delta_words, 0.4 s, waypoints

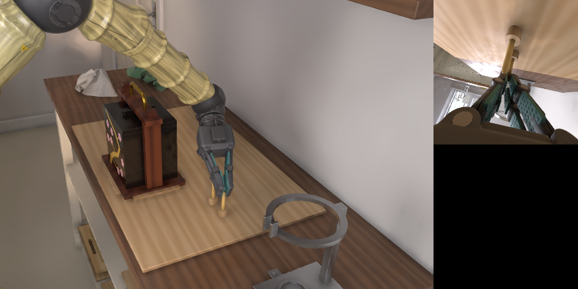R 37 571 827, 18 54 -82, 98 0 22, 7. Base. Camera 1517, 2 49 87, 100 -4 0

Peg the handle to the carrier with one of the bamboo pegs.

R left 11 up 42 near 1 tipaway 4 cw 3 tipleft 1 close 7 B500500500
